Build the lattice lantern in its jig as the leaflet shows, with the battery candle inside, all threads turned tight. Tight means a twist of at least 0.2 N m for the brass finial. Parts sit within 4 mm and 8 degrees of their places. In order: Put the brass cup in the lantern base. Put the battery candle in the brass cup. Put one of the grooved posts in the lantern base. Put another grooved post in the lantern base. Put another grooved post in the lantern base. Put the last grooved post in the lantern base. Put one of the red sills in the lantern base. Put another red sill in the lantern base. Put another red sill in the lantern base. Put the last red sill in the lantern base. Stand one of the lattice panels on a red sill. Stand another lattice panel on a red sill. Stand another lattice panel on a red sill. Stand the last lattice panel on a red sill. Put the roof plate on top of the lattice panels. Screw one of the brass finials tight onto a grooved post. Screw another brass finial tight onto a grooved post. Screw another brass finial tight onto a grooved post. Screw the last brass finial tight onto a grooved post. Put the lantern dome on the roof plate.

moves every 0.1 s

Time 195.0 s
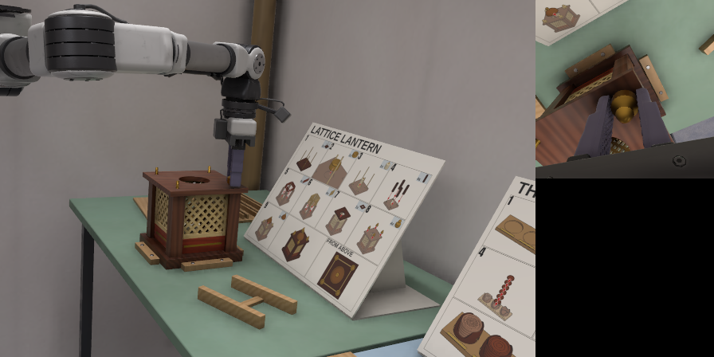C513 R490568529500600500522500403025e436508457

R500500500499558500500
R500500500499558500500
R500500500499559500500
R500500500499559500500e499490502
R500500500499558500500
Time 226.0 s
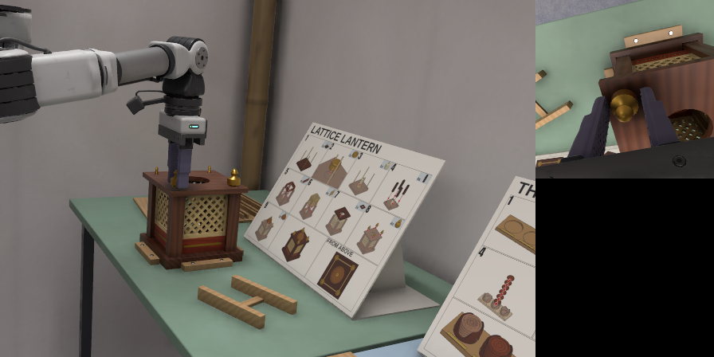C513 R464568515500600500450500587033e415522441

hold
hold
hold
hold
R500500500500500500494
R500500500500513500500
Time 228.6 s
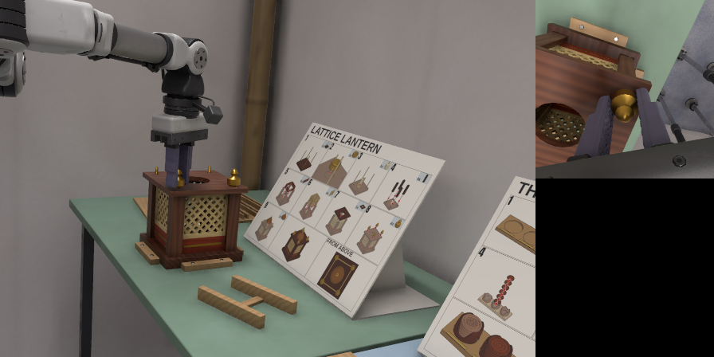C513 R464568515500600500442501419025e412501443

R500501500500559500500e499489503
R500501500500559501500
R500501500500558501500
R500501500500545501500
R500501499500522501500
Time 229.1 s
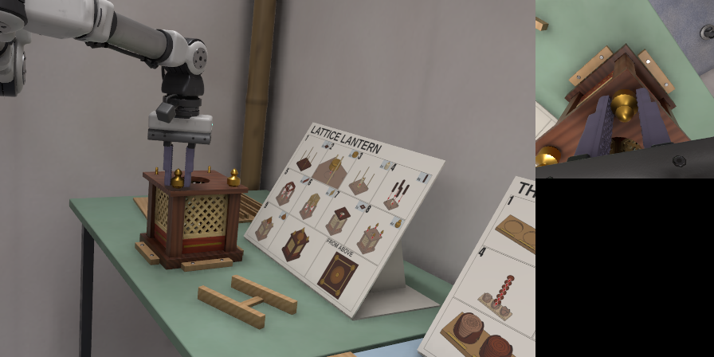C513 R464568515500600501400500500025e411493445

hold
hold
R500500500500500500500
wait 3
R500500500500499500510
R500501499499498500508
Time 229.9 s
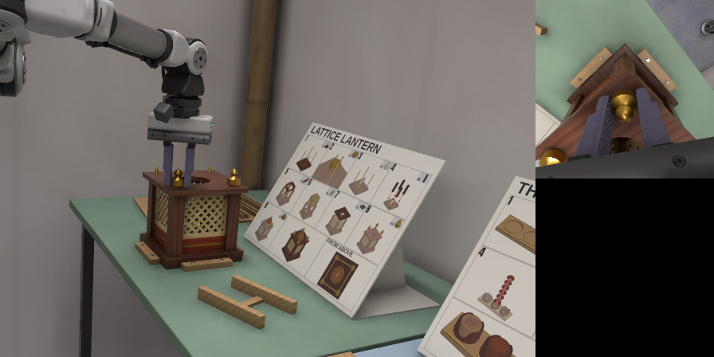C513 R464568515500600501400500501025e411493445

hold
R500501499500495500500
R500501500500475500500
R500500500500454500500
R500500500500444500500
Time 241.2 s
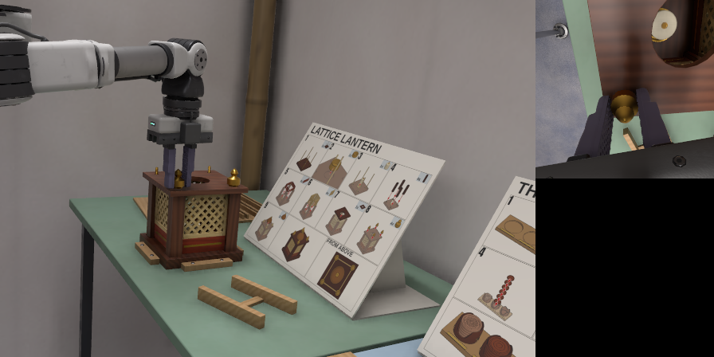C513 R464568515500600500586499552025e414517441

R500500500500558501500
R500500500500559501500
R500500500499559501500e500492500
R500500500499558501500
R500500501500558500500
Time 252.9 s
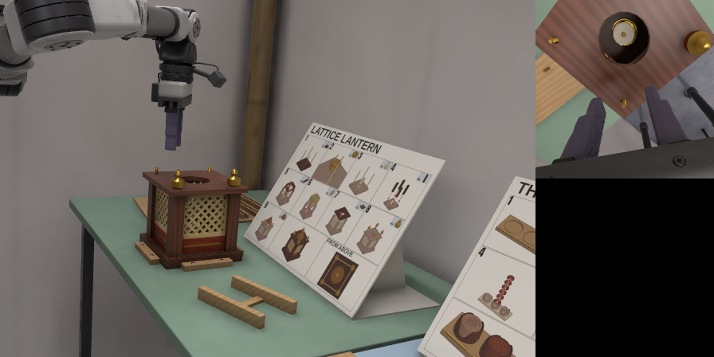C513 R458556541500600500503500400042e431498455

R488517548500465500500
R488517548500465500500
R488517548501466500500
R488517548501466501500
R488517548500466500500
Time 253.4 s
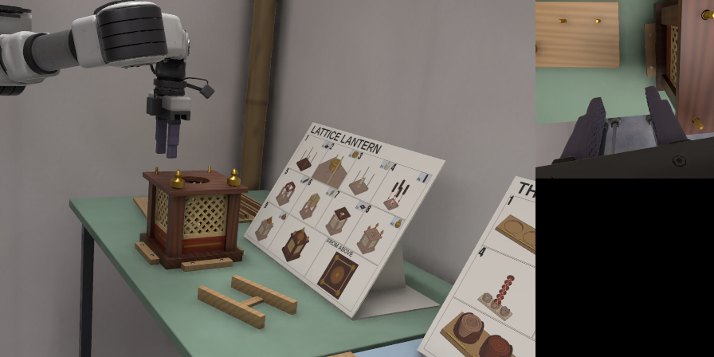C513 R450565567500600500564500423042e452503478

R488517548500466500500
R488517548501465500500
R488517548501465500500e521516552
R488517548501466500500e517516553
R488518548500466500500e513514554
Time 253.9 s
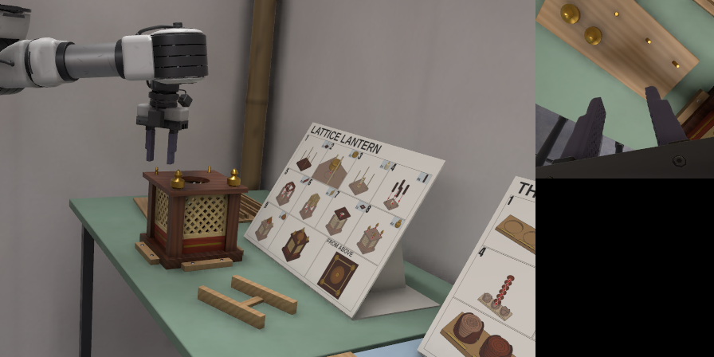C513 R444573591500600500596500472042e464510507

R488518548500466500500e509514553
R488520546501467500500
R490526539501471500500
R492531531501477500500
R495529519501487500500
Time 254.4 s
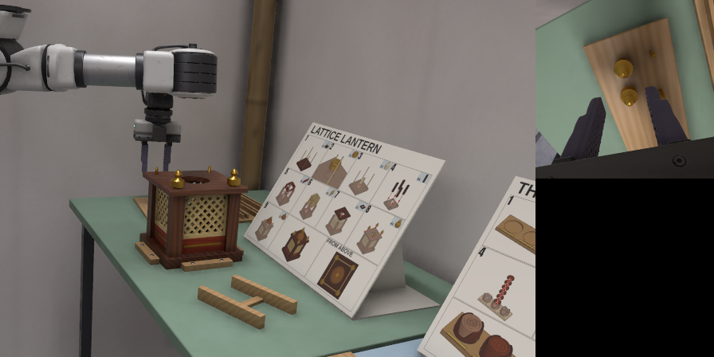C513 R437587616500600499594500534042e466519532

R498522508501494500500
R500512502
hold
hold
hold
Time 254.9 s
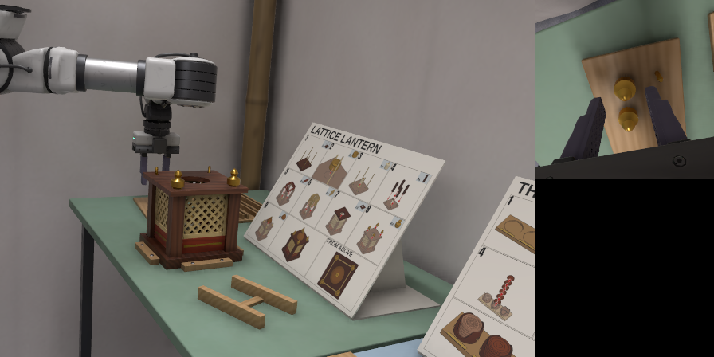C513 R437594618500600500592500539042e466522535

R500510498
R501521497500501500500
R501524498
R500521500
R499512500
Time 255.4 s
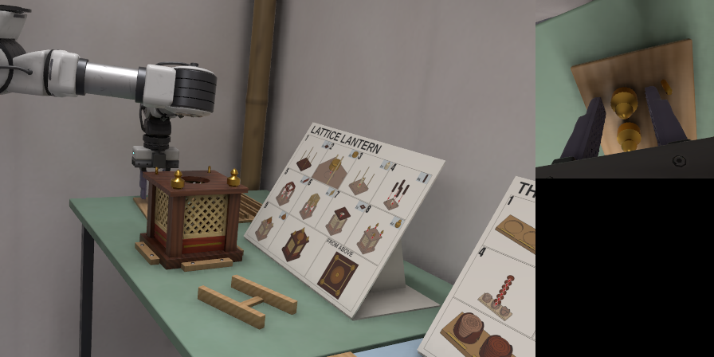C513 R437603618500600500593500538042e466526535

hold
hold
R500500500500500500478
hold
hold
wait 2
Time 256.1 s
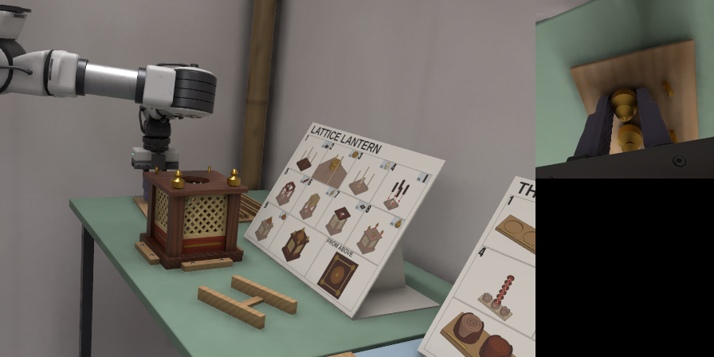C513 R437604618500600500593500538025e466527535

hold
R500498500
R501488500500500500494
R501476499
R502462497500498500500
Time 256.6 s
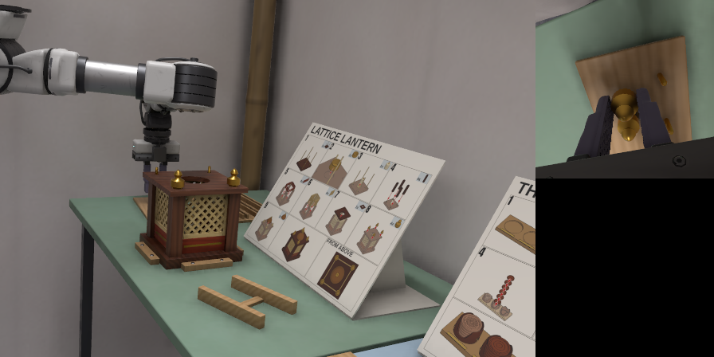C513 R437596617500600500592500538025e466524534

R504453493500493500500
R510452484500485500500e500478480
R516456475500477500500
R520464466500469500500
R523470460500463500500
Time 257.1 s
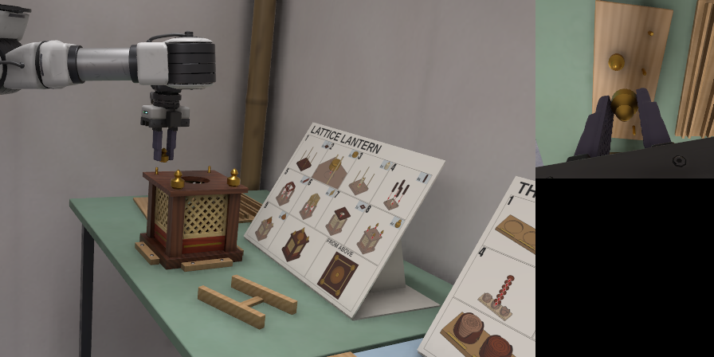C513 R445573605500600501569499572025e466512520

R525474458499461500500
R525475458499460500500
R525476458500460500500
R525476457500460500500e487503458
R525475457499460500500
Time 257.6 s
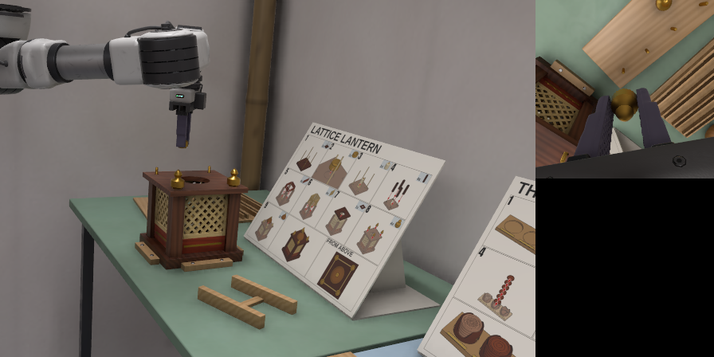C513 R459560581500600501502499600025e461510494

R526475458499460500500
R526476457499460500500e480488464
R525479457500460500500e478487465
R523490460500462500500
R521504464500466500500
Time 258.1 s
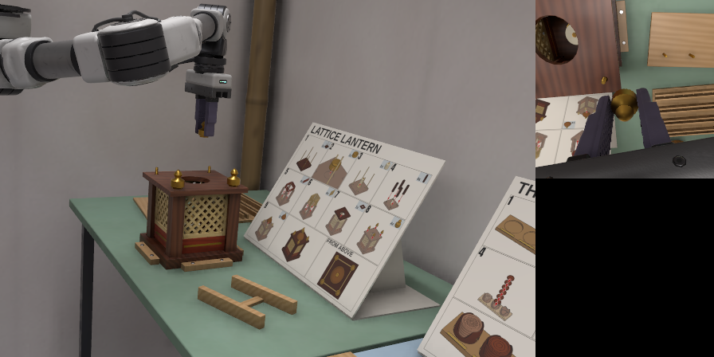C513 R472550559500600500435500576025e451508475

R514515477499478500500
R506519491499490500500
R501513499
R500504500
hold
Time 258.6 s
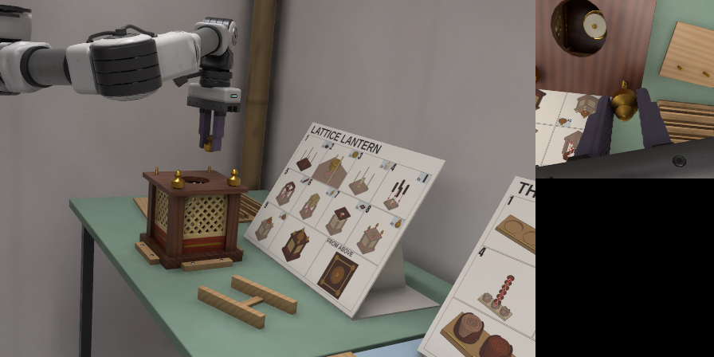C513 R475556555500600500425500566025e449514471

hold
R500507500
R501514501
R501517500
R501516500
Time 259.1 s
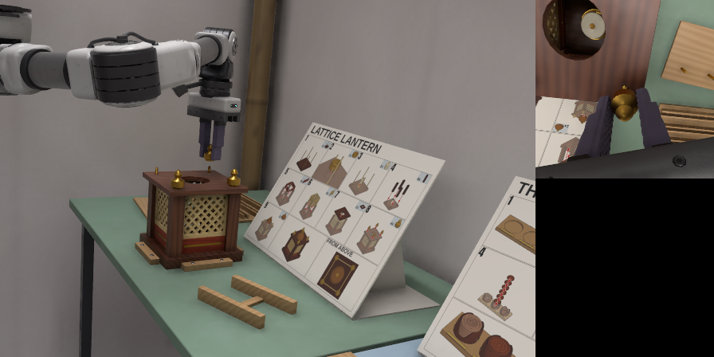C513 R476562555500600499425500566025e449516470

R500512500501500500500
R500508500
R500504500
hold
hold
hold
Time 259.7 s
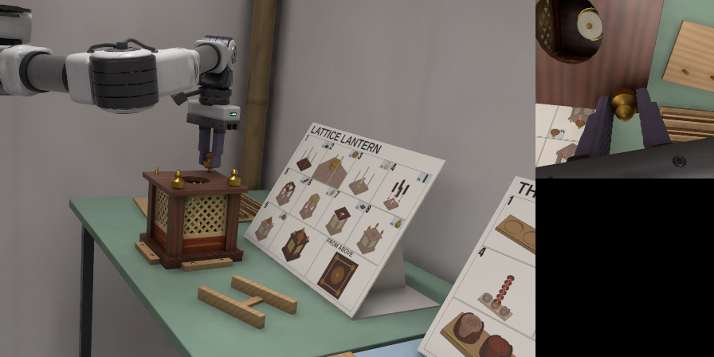C513 R476565555500600500425500566025e449519470

R500503500
R500505500
R500505500
R500503500500504500500
R500501500500524500500
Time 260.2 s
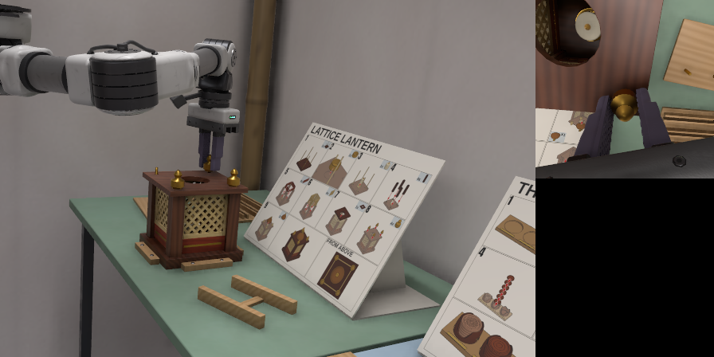C513 R476567555500600500429500571025e449519470

R500501500500546500500
R500501500500557500500
R500501500500559500500
R500501500500559500500
R500501500500559500500
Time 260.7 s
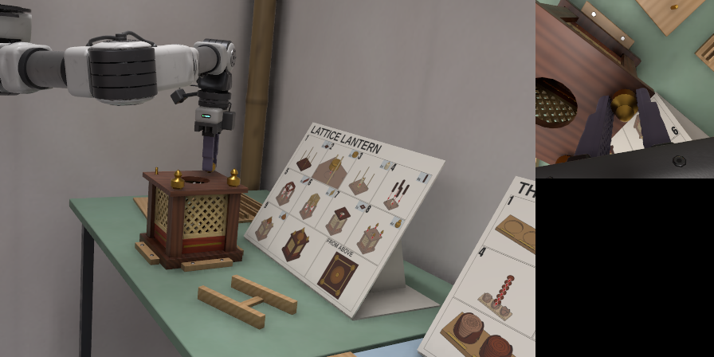C513 R476567555500600501527499596025e449516469

R500501500500559501500e500496501
R500501500500558501500
R500501500499558500500
R500501500499559500500
R500501500500559500500
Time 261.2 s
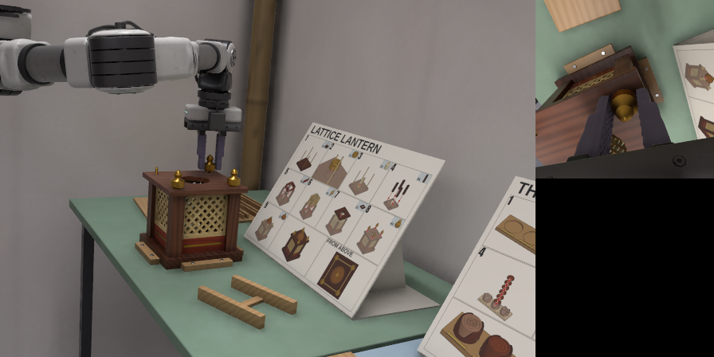C513 R476567555500600500598500519025e448512469

R500501500500556500500
R500501500500542501500e500498500
R500501500500528501500
R500501500500521500500
R500501500500519500500
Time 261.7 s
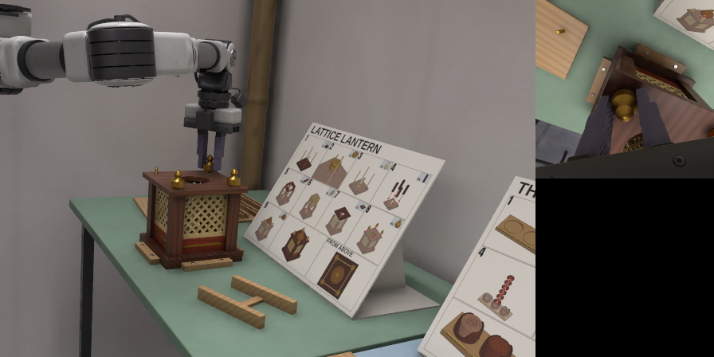C513 R476567555500600500590500456025e448510469

R500501500500519500500
R500501500500522500500
R500501500500536501500
R500501499500550501500
R500502499500557500500
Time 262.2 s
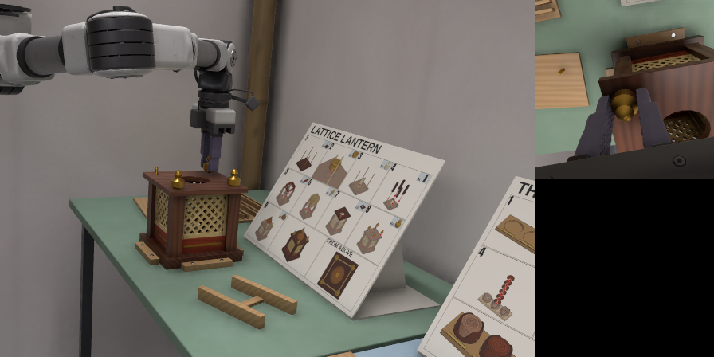C513 R476567555500600501543500410025e447506469

R500502499499559500500
R500502500499559501500
R500502500500559501500e499492502
R500502499500559500500
R500502499499559500500
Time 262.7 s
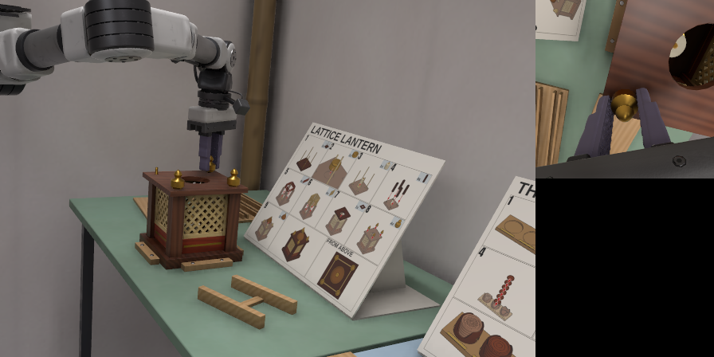C513 R476567555500600501439501421025e446500470

R500502499499559501500
R500502500500554501500
R500502499500534500500
hold
hold
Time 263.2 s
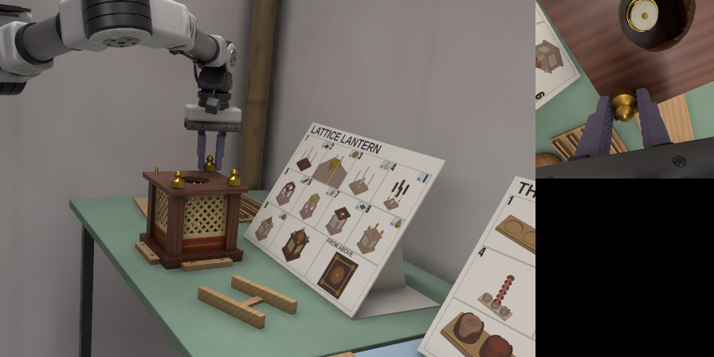C513 R476567555500600501404501473025e445495471

hold
R500500500500500500500
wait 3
R500501500500499500510
R500502499500499500508
R500502499499499500500
R500501500499494500500
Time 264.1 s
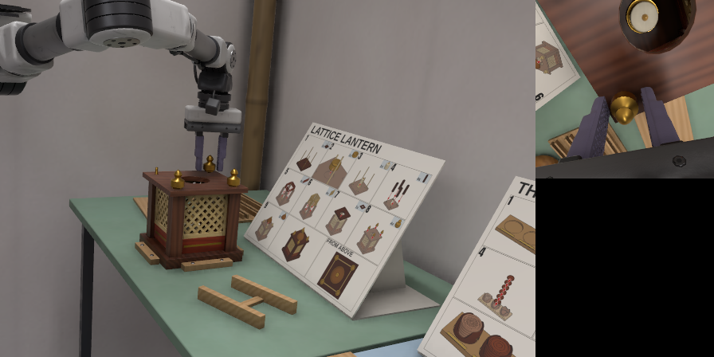C513 R476568555500600500404500472034e445495471

R500500501500474500500
R500500500501454500500
R500500500501444500500
R500500500500442500500
R500500500500442500500e503515498
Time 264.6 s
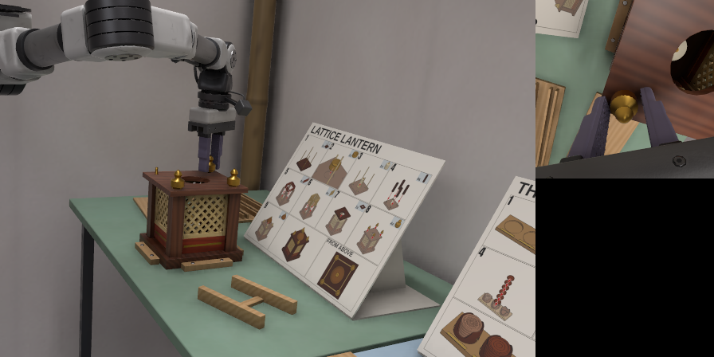C513 R476568555500600500463500407033e446500470

R500500500500442500500
R501500500500442500500
R501500500500442500500
R500500500501442500500
R500500500501442500500
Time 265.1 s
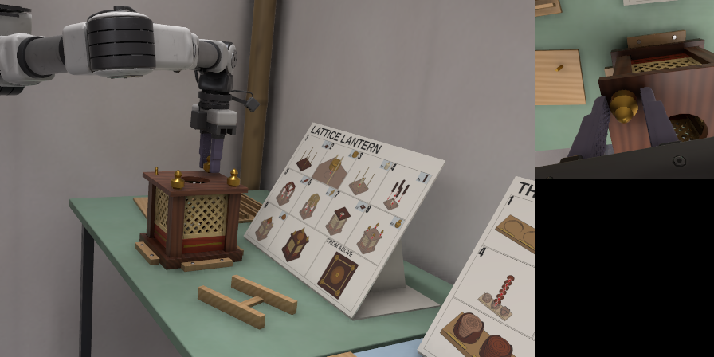C513 R476568555500600500565501424033e447506470

R500500500500442499500
R500500501500442499500e502512500
R500500501500442500500
R500500500500442500500
R500500500500441500500
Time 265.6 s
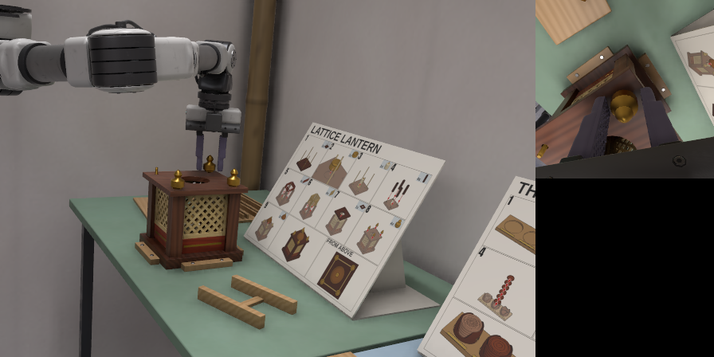C513 R476568555500600500597500523033e448512469

R500500500500441500500
R500500500500442500500
R500500500500442500500
R500500500500442500500
R500500500500442500500e501510500
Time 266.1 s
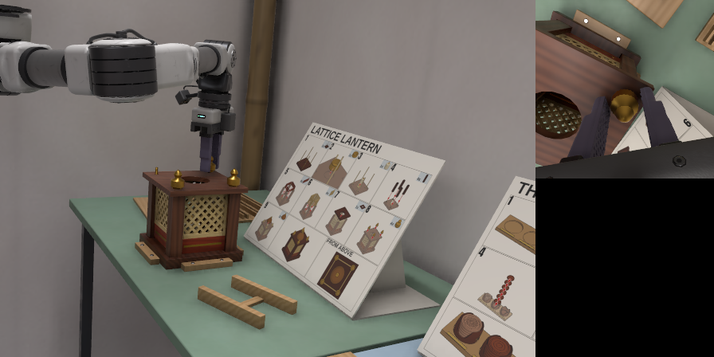C513 R476567555500600500524500597033e449515469

R500500500500442500500
R500501500500442500500
R500501500500442500500
R500500500500446500500
R500500500500466500500
